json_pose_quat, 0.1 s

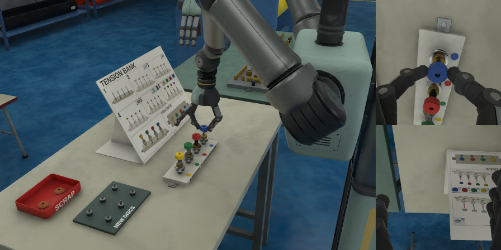R 528 -400 304, 0 0 -100, 0 100 0, 126, tips 0 -75 145, 23 74 147, 0 74 147, -23 74 147. L 403 -114 84, 4 0 -100, -100 4 -4, 23, tips 0 20 145, 23 -92 138, 0 -20 146, -23 -90 138. Base. Camera 89 1028 701, 27 -84 -46, -95 -30 -1
{"right": {"position": [0.528, -0.400, 0.304], "rotation": [0.001, 0.000, -1.000, -0.001], "gripper": 0.126, "thumb": [0.000, -0.075, 0.145], "index": [0.023, 0.074, 0.147], "middle": [0.000, 0.074, 0.147], "ring": [-0.023, 0.074, 0.147]}, "left": {"position": [0.403, -0.114, 0.084], "rotation": [0.013, -0.694, 0.720, -0.014], "gripper": 0.023, "thumb": [0.000, 0.020, 0.145], "index": [0.023, -0.092, 0.138], "middle": [0.000, -0.020, 0.146], "ring": [-0.023, -0.090, 0.138]}, "base": [0.000, 0.000, 0.000]}

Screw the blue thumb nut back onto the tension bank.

{"right": {"rotation": [0.001, 0.000, -1.000, 0.000]}, "left": {"position": [0.403, -0.115, 0.083], "rotation": [0.015, -0.826, 0.564, -0.013], "gripper": 0.024, "thumb": [0.000, 0.021, 0.145], "index": [0.023, -0.091, 0.139], "middle": [0.000, -0.021, 0.146], "ring": [-0.023, -0.091, 0.138]}}
